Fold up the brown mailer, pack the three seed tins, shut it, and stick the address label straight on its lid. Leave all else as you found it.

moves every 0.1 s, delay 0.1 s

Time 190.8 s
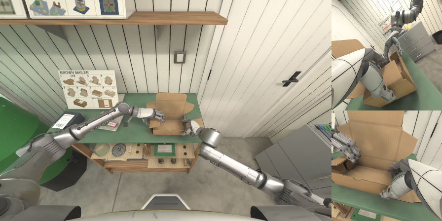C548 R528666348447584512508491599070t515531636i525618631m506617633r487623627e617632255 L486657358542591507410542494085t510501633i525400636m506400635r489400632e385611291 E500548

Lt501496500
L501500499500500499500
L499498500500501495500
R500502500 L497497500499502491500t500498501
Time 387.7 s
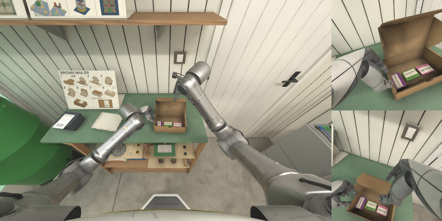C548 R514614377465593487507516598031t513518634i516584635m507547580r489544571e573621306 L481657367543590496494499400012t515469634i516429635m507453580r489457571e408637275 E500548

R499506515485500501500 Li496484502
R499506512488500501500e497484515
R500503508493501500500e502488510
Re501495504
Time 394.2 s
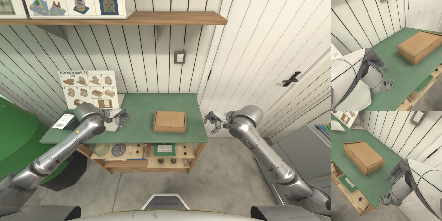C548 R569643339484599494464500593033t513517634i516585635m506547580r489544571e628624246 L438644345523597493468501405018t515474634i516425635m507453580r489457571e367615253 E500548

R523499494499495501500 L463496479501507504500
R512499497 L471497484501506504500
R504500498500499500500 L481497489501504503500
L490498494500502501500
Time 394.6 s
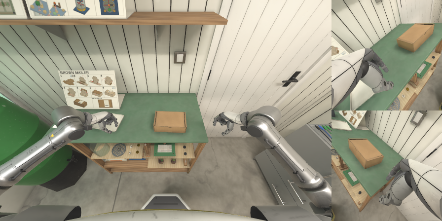C548 R578642337484598492458500591033t513517634i516585635m506547580r489544571e632620243 L424643338516598493459501409018t515474634i516425635m507453580r489457571e358604243 E500548

hold
hold
hold
hold
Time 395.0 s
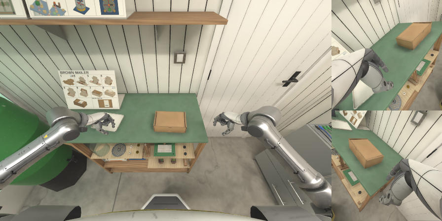C548 R577642337484598492458500591033t513517634i516585635m506547580r489544571e632620242 L422643337516598493458500409018t515474634i516425635m507453580r489457571e358603243 E500548

hold
R501500498
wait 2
R501499499
B499503500
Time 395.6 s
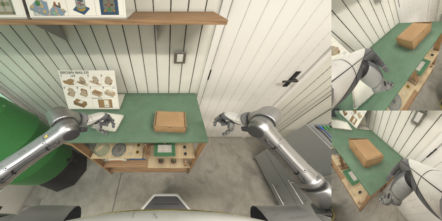C548 R578643337484598492458500591033t513517634i516585635m506547580r489544571e633620242 L422643337516598493458500409018t515474634i516425635m507453580r489457571e358603243 E500548

B496508499
B492515497
B488521496
B485528496
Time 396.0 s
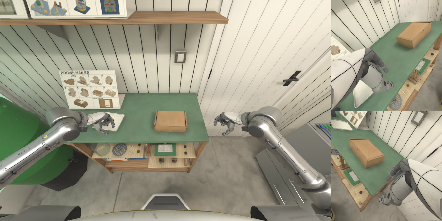C548 R577643336483598492458500591033t513517634i516585635m506547580r489544571e630620240 L422642336516598493458500409018t515474634i516425635m507453580r489457571e355603241 E500548

B482534495
B480540494
B477545493
B474549492
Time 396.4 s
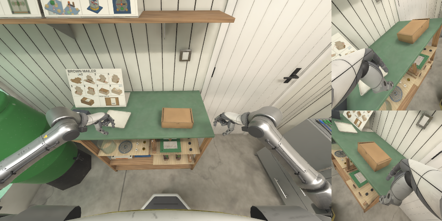C548 R578643336484598492458500591033t513517634i516585635m506547580r489544571e629620240 L422642337516598493458500409018t515474634i516425635m507453580r489457571e354603241 E500548

B473553492
B471556492
B469559491
B468561490
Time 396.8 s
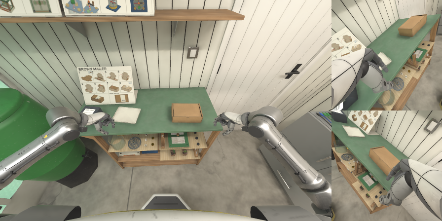C548 R578643336484598492458500591033t513517634i516585635m506547580r489544571e629620239 L422642337516598493458500409018t515474634i516425635m507453580r489457571e354603241 E500548

B468562490
B468562490
B468562491
B469561491
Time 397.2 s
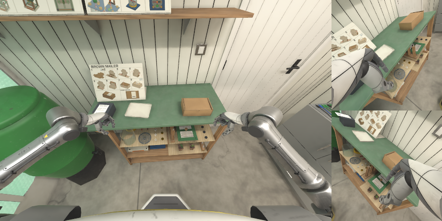C548 R578643337484598492458500591033t513517634i516585635m506547580r489544571e629620240 L422643337516598493458500409018t515474634i516425635m507453580r489457571e354603241 E500548

B470559491
B471556491
B472553492
B474549492
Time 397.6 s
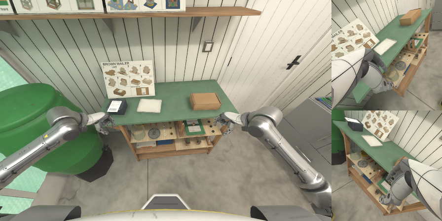C548 R578642337484598492458500591033t513517634i516585635m506547580r489544571e630620240 L423643337516598493458500409018t515474634i516425635m507453580r489457571e355603242 E500548

B477545493
B480540494
B482534495
B485527496
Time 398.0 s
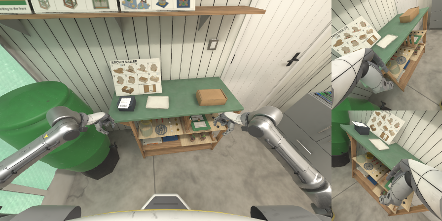C548 R578642337484598492458500591033t513517634i516585635m506547580r489544571e632620241 L423643337516598493458500409018t515474634i516425635m507453580r489457571e357603243 E500548

B489521497
B493515497
B496508498
hold
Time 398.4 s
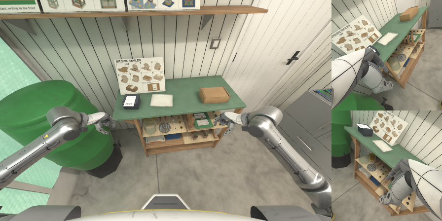C548 R578642337484598492458500591033t513517634i516585635m506547580r489544571e633620242 L423643337516598493458500409018t515474634i516425635m507453580r489457571e358603243 E500548

hold
hold
hold
hold
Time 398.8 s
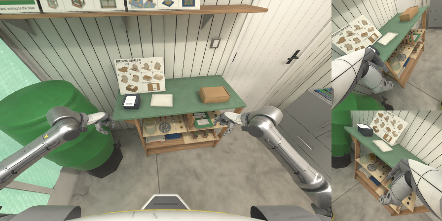C548 R578643337484598492458500591033t513517634i516585635m506547580r489544571e632620242 L422643337516598493458500409018t515474634i516425635m507453580r489457571e357603242 E500548

hold
hold
hold
L501498508503498500500t500499500i500501500
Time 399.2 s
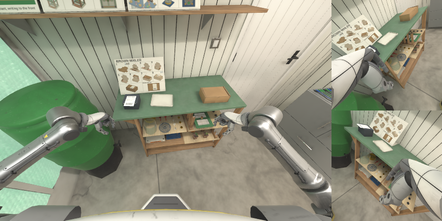C548 R578643337484598492458500591033t513517634i516585635m506547580r489544571e633620242 L422643337516598493458500409018t515474634i516425635m507453580r489457571e358603243 E500548

L500497517505495501500
L500495527508493501500
L501495536511491501500
L502494542513489502500
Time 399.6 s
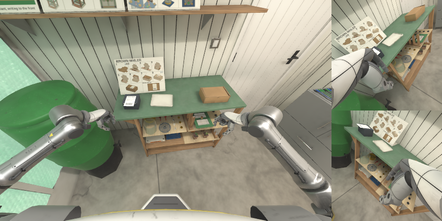C548 R578643337484598492458500591033t513517634i516585635m506547580r489544571e633620242 L422641347515599503466508406017t515473634i516426635m507453580r489457571e363610248 E500548

L501494544514488502500
L501494544514488502500
L502494543514489502500
L502493544514488502500
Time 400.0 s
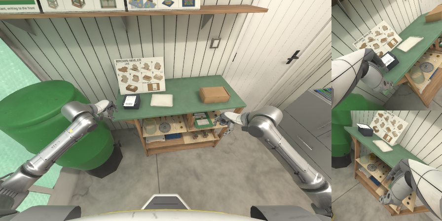C548 R578643336484598492458500591033t513517634i516585635m506547580r489544571e633620242 L423639367511596524482526405017t515473634i516426635m507453580r489457571e375622257 E500548

L502494544514488502500
L502495541514489502500
L501496536512490502500
L501496526509493502500
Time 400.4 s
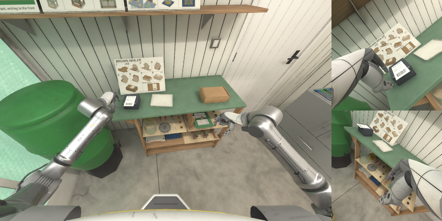C548 R578643336484598492458500591033t513517634i516585635m506547580r489544571e632620242 L423636387503590543496543410017t515473634i516426635m507453580r489457571e391632266 E500548

L500497516507495501500
L499499507
hold
L500499499
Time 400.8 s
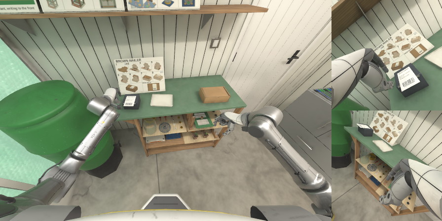C548 R578643336484598492458500591033t513517634i516585635m506547580r489544571e632620241 L423635394500587550501550413017t515473634i516426635m507453580r489457571e396634269 E500548

hold
L500501499501500500500
L503507494505500500500
L507515489510500500500
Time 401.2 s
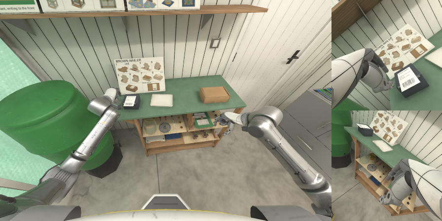C548 R578643336484598492458500591033t513517634i516585635m506547580r489544571e632620241 L424637393500585552501552415017t515473634i516426635m507453580r489457571e398636266 E500548

L511523484514501500500
L513529481517501500500
L514534484518501500500
L513536490516501501500
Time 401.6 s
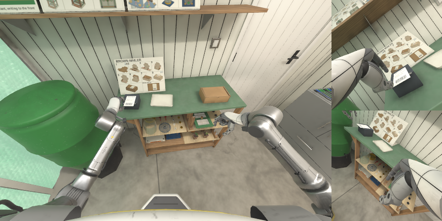C548 R578642336484598492458500591033t513517634i516585635m506547580r489544571e632620242 L429648388500571571500571429017t515473634i516426635m507453580r489457571e417648250 E500548

L508531502510501501500
L503523514
L500512519501500499500
L499504518
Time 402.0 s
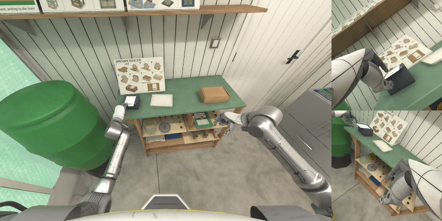C548 R578643336484598492458500591033t513517634i516585635m506547580r489544571e632620242 L431658393501564577499577436017t515473634i516426635m507453580r489457571e433651252 E500548

L499500515
L499499513
L499498508
hold
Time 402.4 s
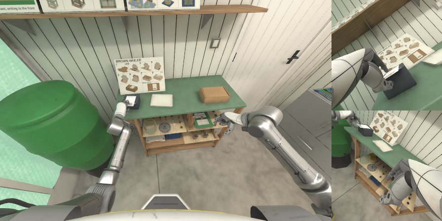C548 R578643336484598492458500591033t513517634i516585635m506547580r489544571e632620242 L431658399501564576499577436017t515473634i516426635m507453580r489457571e435649258 E500548

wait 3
Lt500498500i500502500
Lt501495500i500505500
Li500505500
Lt501496500i500506500
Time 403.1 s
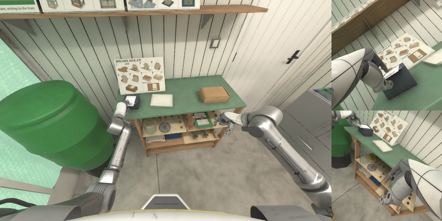C548 R578643336484598492458500591033t513517634i516585635m506547580r489544571e632620242 L431658399501564576499576436012t515469634i516429636m507454580r489457571e435649258 E500548

Lt500496500i500506500
Lt501496500i501506500
Lt501496500i501506500
Lt501496500i501506500
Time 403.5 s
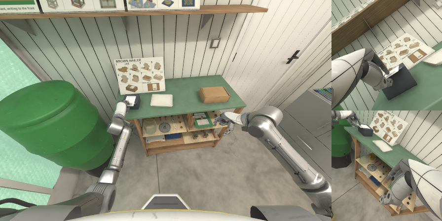C548 R578643336484598492458500591033t513517634i516585635m506547580r489544571e632620242 L431658399501564576499576436003t516464634i517436636m507453580r489457571e435649258 E500548

Lt501496500i501506500
Lt501496500i501506499
Lt501496500i500503499
Lt500498499i500504499
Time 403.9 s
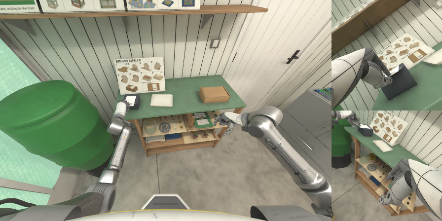C548 R578643336484598492458500591033t513517634i516585635m506547580r489544571e632620242 L431658399501564577499577436000t517460635i518442636m507453580r489457571e435649258 E500548

Lt500494498i501507498m500500498r500500498
Lt501492497i502510497m500500496r500500497
L499499499t501492498r500500497
L500494500t500491498m500500497r500500497
L500489500t501492498m500500497r500500497
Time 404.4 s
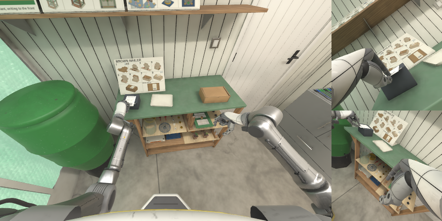C548 R578643336484598492458500591033t513517634i516585635m506547580r489544571e632620242 L431657399501564576499576436000t517460634i519444636m507453576r489457568e434649258 E500548

L500487501t501491497i501508497m500500497r500500497
L500487501t501492497i501509497m500500497r500499497
L500485502t500493497m500500497r500499497
L500485502
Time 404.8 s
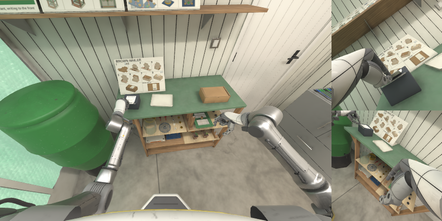C548 R578643336484598492458500591033t513517634i516585635m506547580r489544571e632620241 L431652400501564576499577436000t517458634i518445635m507453572r489456563e431649259 E500548

L500485501t500493498m500499497r500499498
L499483501
L498482501
L499482499t500493498m500499499r500499499
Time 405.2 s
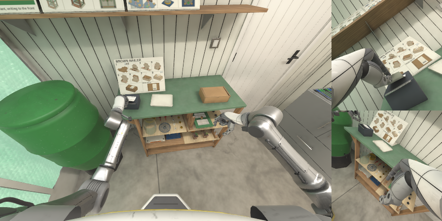C548 R578643336484598492458500591033t513517634i516585635m506547580r489544571e632620242 L431645401501564576499576436000t517458634i518446635m507452569r489455562e426647261 E500548

L499481495
L500481490
L499483478
L499485465e483502474
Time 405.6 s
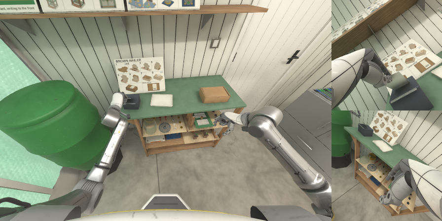C548 R578643336484598492458500591033t513517634i516585635m506547580r489544571e632620241 L431637396501565576499576435000t517458634i518446635m507451568r489454561e420647258 E500548

L498485457e482503467
L499485454e484503464
L499487455e487501465
L499488459t500493498r500499499e490500467
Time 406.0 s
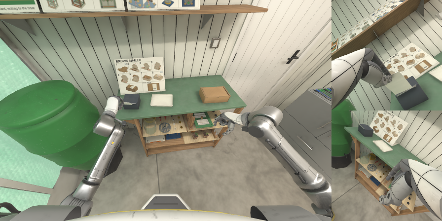C548 R578643336484598492458500591033t513517634i516585635m506547580r489544571e632620242 L431631377501564577499577436000t517458634i518446635m507451568r489454561e413648243 E500548

L500491469t500493498e493499476
L499494480t500493498
L499497490t500493498
Lt500493498
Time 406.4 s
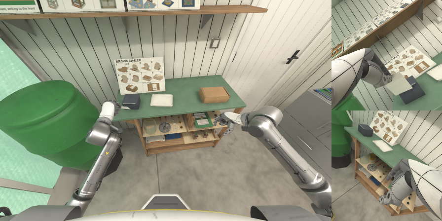C548 R578643337484598492458500591033t513517634i516585635m506547580r489544571e632620242 L431628367501564577499577436000t517458634i518445635m507451568r489453560e411648235 E500548

Lt500493498
Lt500493498
Lt500493497
Lt500493497 B501497500
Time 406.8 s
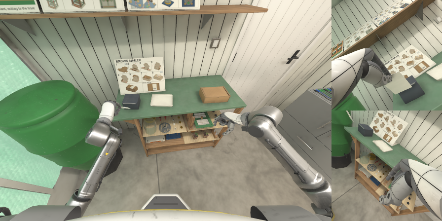C548 R578643337484598492458500591033t513517634i516585635m506547580r489544571e632620242 L431628367501564576499576436000t517458634i518445635m507451568r489453560e411648234 E500548

Lt500493498 B503490501
Lt500493498 B506483502
Lt500493498 B509477502
Lt500493498 B511470503
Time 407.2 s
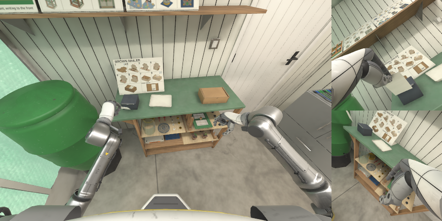C548 R578642337484598492458500591033t513517634i516585635m506547580r489544571e633620243 L431628368501564577499577436000t517458634i518446635m507451568r489453560e412648235 E500548

Lt500493498 B513464504
Lt500493498 B515458504
Lt500493498 B516453504
Lt500493498 B518448505
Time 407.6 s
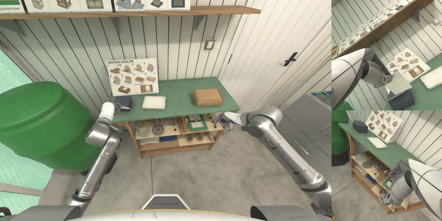C548 R578643337484598492458500591033t513517634i516585635m506547580r489544571e633620242 L431628367501564576499576436000t517458634i518445635m507451568r489453560e412648235 E500548

Lt500493498 B520444506
Lt500493497 B522441506
Lt500493497 B523438506
Lt500493498 B523436507
